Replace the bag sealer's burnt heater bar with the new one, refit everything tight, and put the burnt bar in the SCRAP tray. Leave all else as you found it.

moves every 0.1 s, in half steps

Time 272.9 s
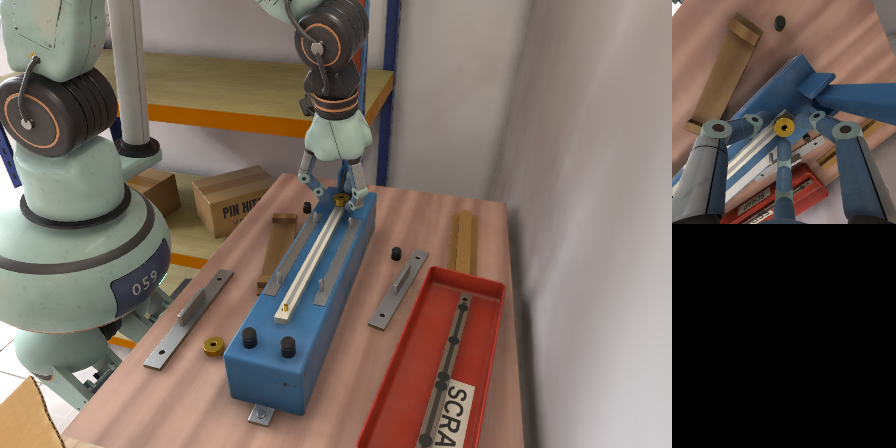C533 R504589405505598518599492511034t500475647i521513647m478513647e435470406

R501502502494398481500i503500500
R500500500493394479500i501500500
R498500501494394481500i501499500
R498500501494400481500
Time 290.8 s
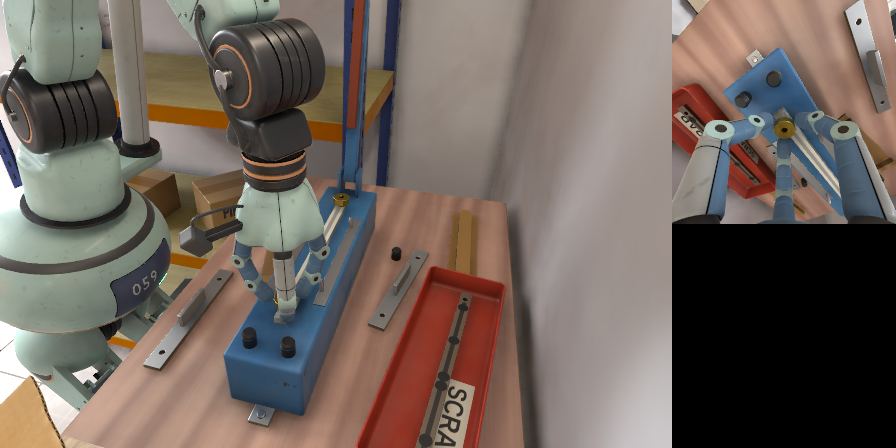C533 R487589345500600499473501596030t500477646i519512647m480511647e435473392

R500500500500402500500
R500500500500440500500
R500500500500478500500
hold
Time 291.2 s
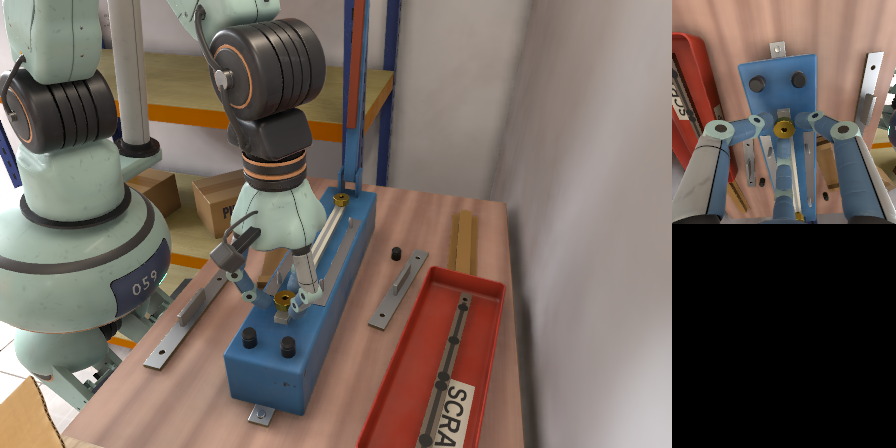C533 R487589345500600500440500580030t500477646i519512647m480511647e435473392

hold
Rt500505500i495497500m505497500
hold
Rt500505500i495496500m505497500
Rt500501500i498498499m502499499
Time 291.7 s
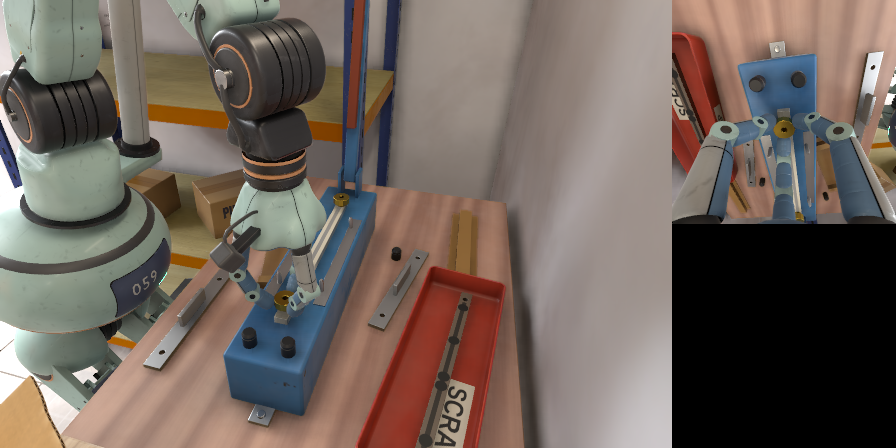C533 R487589345500600500440500580023t500481647i517510648m483510648e435473392

Rt500506497i491494495m509495495
R500502500t500512494i484491490m516491490
R500502500500508500500t500515493i480488488m521489488
R500500500500544500500t500514493m520489489
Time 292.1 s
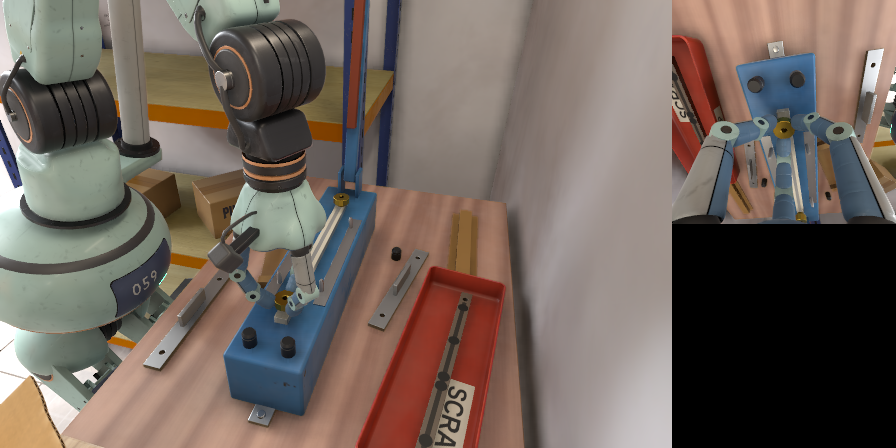C533 R487589345500600500442500581020t500482646i515509646m484509646e435473392

R500500500500582500500i481489489
R499500498500600500500i480491489m518488489
R499500498500606500500
R499500498500606500500
